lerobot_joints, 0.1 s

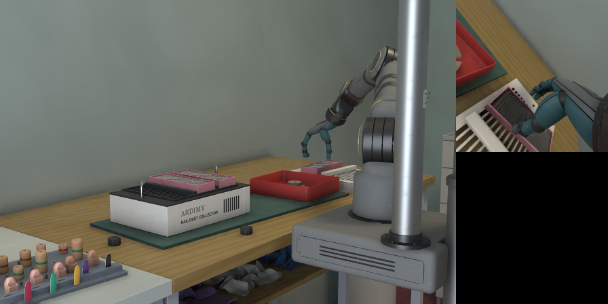R joints 72 49 31 68 11 48 -64, 463 -389 82, 0 1 -100, 100 7 0, 62, tips 13 2 104, 18 76 105, 3 76 105. Torso joints 457. Base. Camera -517 1225 385, 63 -76 -15, -77 -63 -1
{"j1.pos": 71.8, "j2.pos": 48.7, "j3.pos": 30.5, "j4.pos": 67.7, "j5.pos": 11.5, "j6.pos": 48.1, "j7.pos": -64.4, "grip.pos": 77, "thumb_x.pos": 13.0, "thumb_y.pos": 1.7, "thumb_z.pos": 104.3, "index_x.pos": 17.9, "index_y.pos": 76.5, "index_z.pos": 105.3, "middle_x.pos": 3.3, "middle_y.pos": 76.5, "middle_z.pos": 104.8, "t1.pos": 457.5, "forward.pos": 0.0, "left.pos": 0.0, "turn_left.pos": 0.0}

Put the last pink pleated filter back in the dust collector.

{"j1.pos": 70.8, "j2.pos": 51.6, "j3.pos": 28.7, "j4.pos": 62.6, "j5.pos": 11.1, "j6.pos": 48.2, "j7.pos": -62.4, "grip.pos": 78, "thumb_x.pos": 13.2, "thumb_y.pos": 1.6, "thumb_z.pos": 104.3, "index_x.pos": 17.9, "index_y.pos": 76.7, "index_z.pos": 105.2, "middle_x.pos": 3.3, "middle_y.pos": 76.3, "middle_z.pos": 104.8, "t1.pos": 457.5, "forward.pos": 0.0, "left.pos": 0.0, "turn_left.pos": 0.0}
